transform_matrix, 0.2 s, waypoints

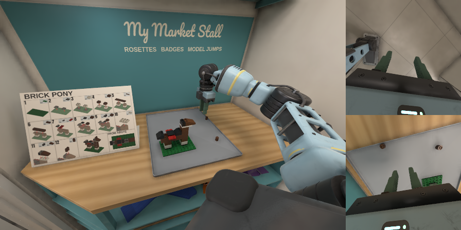R 477 -587 972, -2 0 -100, -87 49 1, 29. L -33 294 260, -32 0 -95, 0 100 0, 60. Base. Head -45 31. Camera 194 -64 1286, 61 -61 -52, -71 -71 0
right matrix: -0.492 -0.870 -0.017 0.477 -0.871 0.492 -0.001 -0.587 0.009 0.015 -1.000 0.972; gripper: 0.029
left matrix: -0.948 0.004 -0.317 -0.033 0.005 1.000 -0.002 0.294 0.317 -0.004 -0.948 0.260; gripper: 0.060
base: 0.000 0.000 0.000
head: -0.784 0.542

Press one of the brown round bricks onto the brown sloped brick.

right matrix: -0.496 -0.868 -0.014 0.486 -0.868 0.496 -0.011 -0.640 0.016 0.007 -1.000 0.947
left matrix: -0.948 0.006 -0.317 -0.033 0.007 1.000 -0.002 0.293 0.317 -0.004 -0.948 0.260
